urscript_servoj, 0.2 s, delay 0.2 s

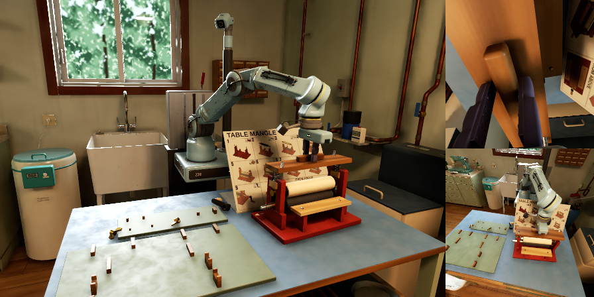R joints -11 53 10 49 -37 95 -105, 707 169 225, -1 0 -100, -100 -9 1, 26. Torso joints 576. Base. Camera 1434 -376 454, -91 33 -23, 34 94 1
servoj([-0.1875, 0.9182, 0.1779, 0.8602, -0.6413, 1.6533, -1.8376])
rq_move(161)
set_torso([0.576])
set_base([0.000, 0.000, 0.0000])

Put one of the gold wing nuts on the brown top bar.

servoj([-0.1663, 0.8677, 0.1649, 0.8460, -0.6384, 1.7173, -1.8254])
rq_move(23)
set_base([0.000, 0.000, 0.0001])
